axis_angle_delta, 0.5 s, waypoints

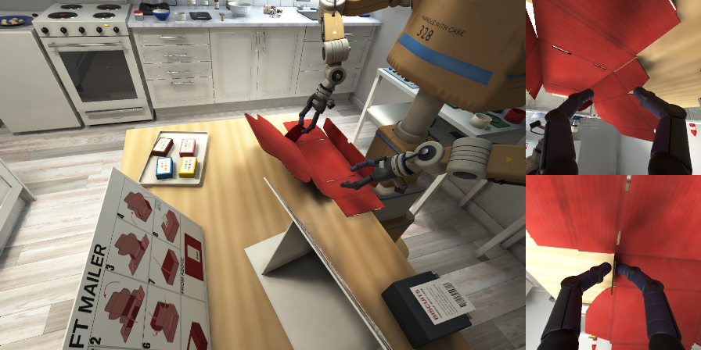R 430 -128 905, 37 3 -93, -9 100 0, 7, tips 0 -11 146, 0 12 147. L 402 183 930, 38 -57 -73, 77 63 -9, 60, tips 0 39 146, 0 -37 146. Base. Camera 859 628 1465, -25 -67 -70, -96 28 6

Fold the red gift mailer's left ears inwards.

right position: -0.6 0.0 -0.3; gripper: 0.1; thumb: 0.0 1.0 -0.2; index: 0.0 -1.4 -0.4
left position: 3.3 2.2 -2.8; rotation: 0.48 -0.50 -0.72 7.2; gripper: 6.0; thumb: 0.0 0.0 0.0; index: 0.0 0.0 0.0
